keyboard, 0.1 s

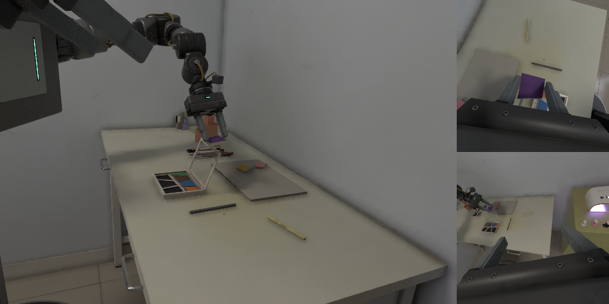R -124 3 362, 61 56 56, 67 1 -74, 110. L -25 240 925, 34 83 -44, -87 10 -49, 50. Camera 420, 2 30 95, 100 -6 0

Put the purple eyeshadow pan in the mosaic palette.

L> a22 f14 s5 k1 e1 j1 x4
